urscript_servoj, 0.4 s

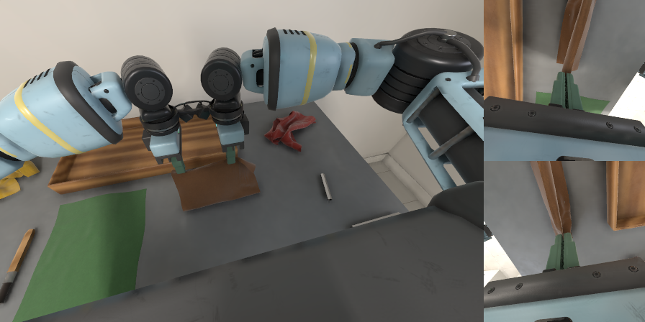R joints 118 23 -96 97 101 -87 -16, 456 -65 136, -10 1 -99, 99 -1 -10, 2. L joints 106 22 -81 97 91 -99 -16, 458 63 137, -10 0 -100, -100 2 10, 2. Torso joints 452. Base. Head -14 52. Camera 160 -19 500, 60 -15 -78, -25 -97 0
servoj([2.0579, 0.3957, -1.6782, 1.6995, 1.7712, -1.5187, -0.2761]) # right
rq_move(250) # right
servoj([1.8501, 0.3805, -1.4130, 1.6920, 1.5965, -1.7325, -0.2736]) # left
rq_move(252) # left
set_torso([0.452])
set_base([0.000, 0.000, 0.0000])
set_head([-0.2504, 0.9005])

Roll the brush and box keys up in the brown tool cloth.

servoj([2.0072, 0.3488, -1.6766, 1.5170, 1.8055, -1.5547, -0.4101]) # right
rq_move(247) # right
servoj([1.8273, 0.3180, -1.4213, 1.4942, 1.6208, -1.7526, -0.4020]) # left
rq_move(248) # left
